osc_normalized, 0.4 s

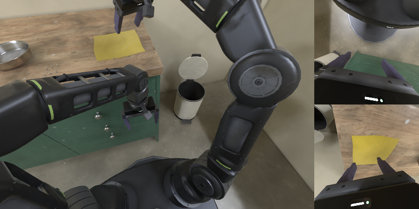R 585 -52 1000, 53 24 -81, -41 91 0, 75. L 325 -29 705, -3 0 -100, 1 100 0, 110. Camera 42 -19 1237, 56 -15 -82, -26 -97 0

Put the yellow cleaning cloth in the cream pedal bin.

[0.111, 0.140, -0.108, -0.015, 0.031, 0.000, -0.36, 0.000, 0.000, 0.000, 0.000, 0.000, 0.000, -1.00]
